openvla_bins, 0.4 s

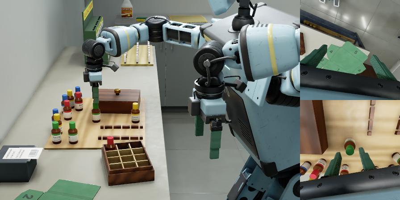R -224 -7 1788, -1 93 37, 21 36 -91, 45. L 136 101 1047, 0 93 37, 18 36 -91, 110. Base. Camera 761, 0 -93 -37

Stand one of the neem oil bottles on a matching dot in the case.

127 144 135 128 128 128 103 128 128 128 128 128 128 255 128 128 128
